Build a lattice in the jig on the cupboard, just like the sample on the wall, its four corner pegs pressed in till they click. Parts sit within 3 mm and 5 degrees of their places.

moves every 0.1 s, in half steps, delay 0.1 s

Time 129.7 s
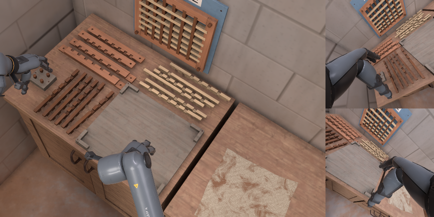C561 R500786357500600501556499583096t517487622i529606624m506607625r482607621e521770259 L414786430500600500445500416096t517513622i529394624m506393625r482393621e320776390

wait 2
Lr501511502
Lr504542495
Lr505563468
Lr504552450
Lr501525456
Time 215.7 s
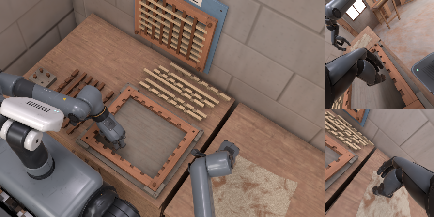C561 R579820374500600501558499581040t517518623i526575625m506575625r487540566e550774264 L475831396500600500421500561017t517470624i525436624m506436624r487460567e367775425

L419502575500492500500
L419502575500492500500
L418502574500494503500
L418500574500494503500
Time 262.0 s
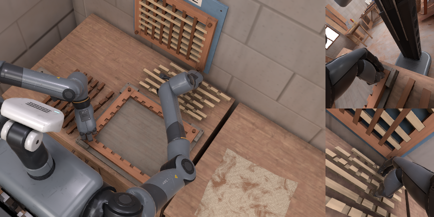C561 R557838461504600505558494581050t517513623i527580624m506580625r487540566e536787348 L453836402500600499465500594002t517463622i524444624m506444625r486457556e363766425

hold
R499502502
hold
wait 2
R500502500t500503500i500497500m500497500 L502508501
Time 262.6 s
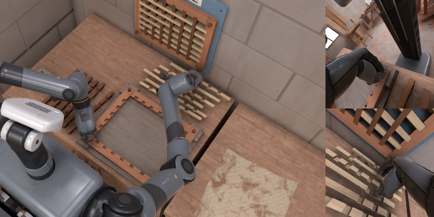C561 R557839461504600505558494581050t517513623i527580624m506580625r487540566e536787348 L453836402500600499465500594002t517463622i524444624m506444625r486457556e363766425

Rt500509500i499492500m500491500 L500514503502500501500
R499504502t500512500i499488500m500488500 L500518503
R499504502t500511500i499489500m500488500 L499518502
R502504501t500510500i499490500m500495500 L499522502
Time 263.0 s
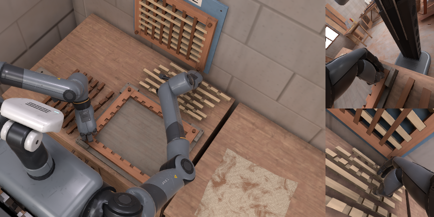C561 R556839461504600505558494581031t517522624i526570625m506570625r487540566e535787348 L454838402500600500466500594002t517463622i524445624m506444625r486457556e364767425

R502504501t500503500i500495500m500495500 L499524502
R502504501t500503500i500497500m500496500 L500522503
R502504501t500501500i500499500m500499500 L500524503t505466482i499518491m500518490
R503506503t501509498i500495499m500496498r500500499 L499524504
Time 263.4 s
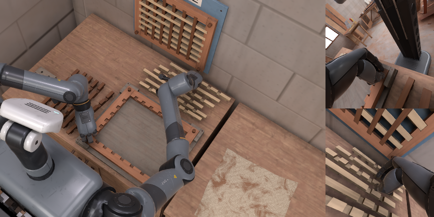C561 R556839461504600505558494581019t517528624i525563625m506564625r487540566e535787348 L454839402500600500466500594002t518464623i524446624m506445624r486457556e364768425

R502506504t500502500i500499500m500499500r500500501 L499524504499498502500
R502506504500500500500t500506498i500497499m500496499r500500499
R502506504t501512496i500494498m500493498r500500497
R502514504t500498501i500502501m500501501r500500501
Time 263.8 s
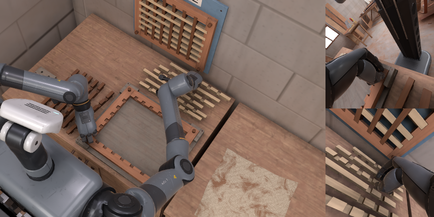C561 R556840461504600505558494581010t517534622i525560624m506561624r487540566e535788348 L454840402500600500465500594002t518464622i524446624m506445624r486457556e364768425

R502520504i500504501m500503501r500500501
R502520501500500500500r500500502
R500514503
R502510504
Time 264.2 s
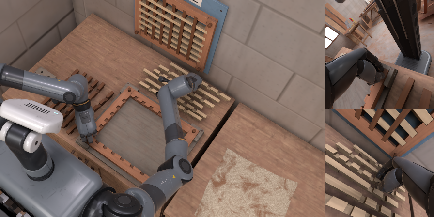C561 R556844461504600505558493581014t517532624i525563624m506562624r487540566e534788348 L454840402500600500465500594002t518464622i524446624m506445624r486457556e364768425

R502508504
hold
hold
Rt500506500i500496500m500496500 L499514504t502481493i499509497m500509496
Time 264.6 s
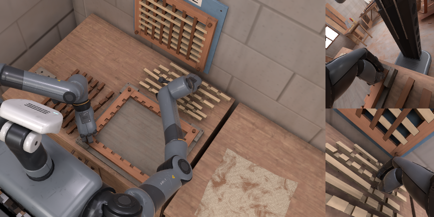C561 R556844461504600506558493581015t517531624i525563624m506562624r487540567e534788348 L454840402500600500465500594002t518464622i524446624m506445624r486457556e364768425

R503508503 L499506504t500499500i500501500m500501500
Rt500506500i500496500m500496500 L500504503t500501500i500499500m500499500
Rt501508497i500497499m500497499 L500502503t500502500i500499500m500499500
Rt503523491i499490497m500491496r500500498 Li500498499m500498499
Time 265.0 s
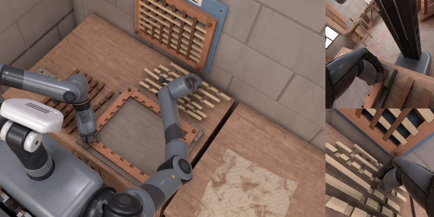C561 R557844461504600506558493581010t517533625i525560625m506560625r487540567e534789348 L453839402500600500465500594007t517466623i524444624m506443624r486457556e364768425

R500506500t505536482i499484493m500484491r500500497 L500500503t500502500i500498500m500497500
R500494500t505538480i498481492m500482491 L502498501t500505500i501494500m500493500r500501504
R501478498i498480491m500482490r500500497 L502492501i501493500m500493500r500503506
R500452497r500500497 L502480501t500502500i501493500m500495500r500503507
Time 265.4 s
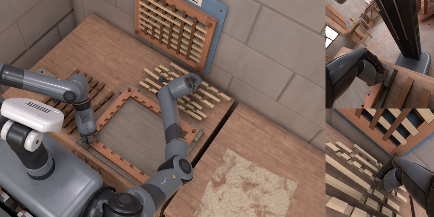C561 R557842461504600505558493581007t516536623i525560625m506560624r487540563e535788348 L454839403499600500465500594016t517470623i525438624m506437624r487458560e364767425

R491434489 L499470504500498500500t499500501i500497501m500499501r500501505
R472440462499500502500r500500497e533502465 L492466528500490500500i500500501r500500504
R451458434496500502500e533516444 L486470556498478499500m500501500r500500503
R440480417495500503500e525528434 L482482579497470497500r500500502
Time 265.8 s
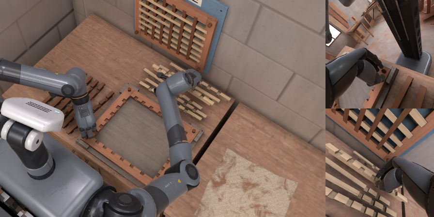C561 R551830454503600505558494581007t516536623i525560625m506560624r487540560e541789340 L452832409500600499457500590019t517471624i525435625m506436625r487460566e360760425

R435494413495500503500m500481490r500501498e515534434 L480494591498466499500
R432502410492500503500e510532437 L478500592498466499500
R433500413492500503500 L478502592497466497500
R434500411493500505500r500501498 L478502592497464497500
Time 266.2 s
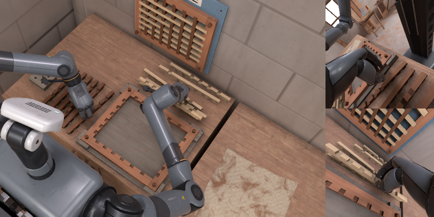C561 R537829435502600501558498581007t516536623i525560625m506560624r487541558e543796327 L448831428502600498436503577018t517470624i525436625m506436624r487460566e356753422

R434502411495500503500 L480502594498464499500
R434502411493500502500 L480514588498468499500
R432502410492500503500e495518451 L482528577498472499500
R433500413493500505500e495516451 L489540546500482500500
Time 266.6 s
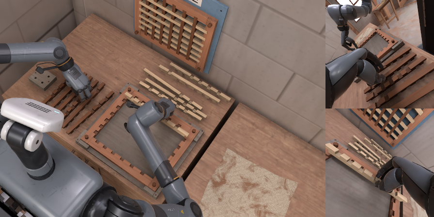C561 R523829416500600497558502581007t516536623i525560625m506560624r487542556e542801314 L443834447504600496419505559018t516470624i525436625m506436624r487460566e356754422

R433502413495500503500e491516452 L496540517
R434500411493500502500 L499526502
R435500410492500503500
R434502411493500505500
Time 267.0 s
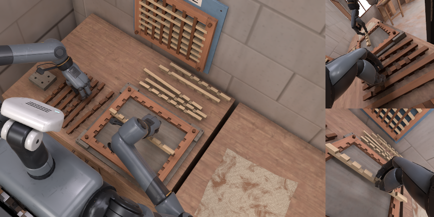C561 R509829397498600494558506581007t516536623i525560625m506560624r487542556e539805304 L443840449504600497418505557018t516470624i525436625m506436624r487460566e356757422

R437506417495500503500
R453514438e489506470
R470522464496500502500
R486518483
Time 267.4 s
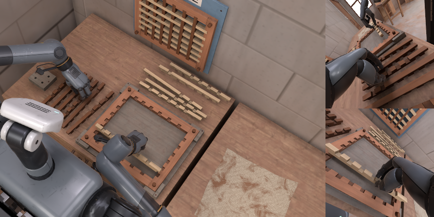C561 R498832384497600491558509581007t516536623i525560625m506560624r487542556e537807297 L443840449504600497418505557018t516470624i525436625m506436624r487460566e356757422

hold
hold
hold
R497514500500496500500 L500508500t500497500i500502500m500501500
R497524497501492498500 L500516500498500499500t501493498i500504499m500503499r500500499
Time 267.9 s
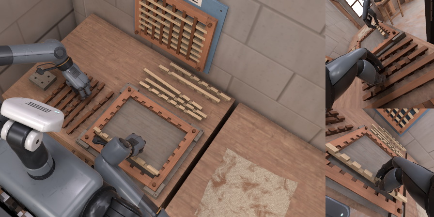C561 R498833383496600491558510581007t516536623i525560625m506560624r487542556e537807296 L443840449504600497418505557018t516470624i525436625m506436624r487460566e357758422

R501522496 L500520500t500499500i500501500m500501500r500500501
R504512495 L501520498
R503508497502500501500 L500518500r500500501
R500508500 L500512500
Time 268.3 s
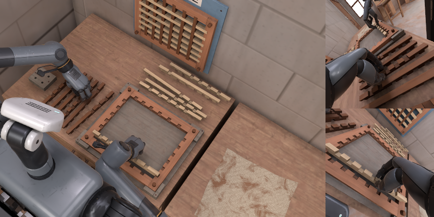C561 R498837382497600491555509583007t516536623i525560625m506560624r487542556e537806293 L443844449504600496418506557014t517468624i525438625m506438624r487460567e357761422

R499510502 L500508500
R497508503 L500506500
R497510500500500503500
R499510502t507536481i498480491r500501500
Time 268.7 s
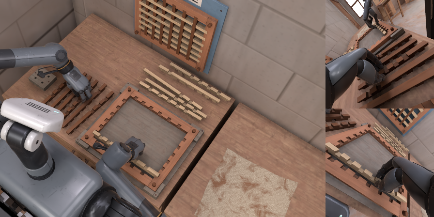C561 R498839383497600492555509583007t516536623i525560624m506560624r487542556e537806292 L443845449505600496418506557015t517469624i525437625m506438624r487460567e357761422

R502506504502500501500 Lm500499501
R505504507
R505506507
R506506508 Lm500499501
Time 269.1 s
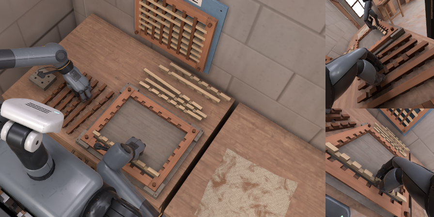C561 R498840383496600493555509583007t517536623i525560624m506560624r486543556e537806292 L443845449505600497418506557015t517469624i525437625m506438624r487460567e357761422

R506504508500502500500
R506504508
R502502507501500498500
R498502506505500497500
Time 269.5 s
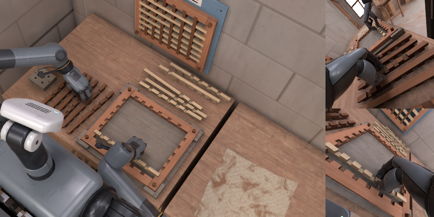C561 R499841384495600492555509583007t517535623i525559624m506559624r486543556e537806293 L443845449505600497418506557015t517469624i525437625m506438625r487460567e357761422

R496502502511500494500
R494502498516500490500
R494502495519500487500 Lm500498501
R492502493519500487500e503494481
